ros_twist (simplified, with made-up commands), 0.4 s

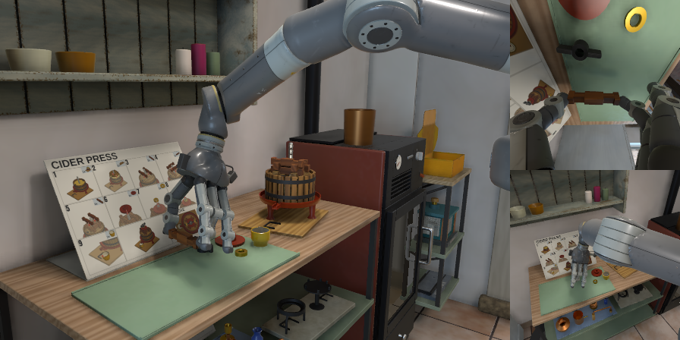R 650 395 77, -2 38 -93, -100 -1 2, 86, tips 0 -58 176, 30 98 175, 0 52 178, -30 98 175. Camera -27 891 381, 68 -70 -20, -72 -70 0

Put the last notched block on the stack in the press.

twist: {linear: {x: 0.007, y: -0.117, z: 0.109}, angular: {x: 0.09, y: 0.00, z: 0.16}}
gripper: {position: 0.071}
thumb: {thumb_x: 0.000, thumb_y: 0.000, thumb_z: 0.000}
index: {index_x: 0.000, index_y: 0.000, index_z: 0.000}
middle: {middle_x: 0.000, middle_y: 0.000, middle_z: 0.000}
ring: {ring_x: 0.000, ring_y: 0.000, ring_z: 0.000}
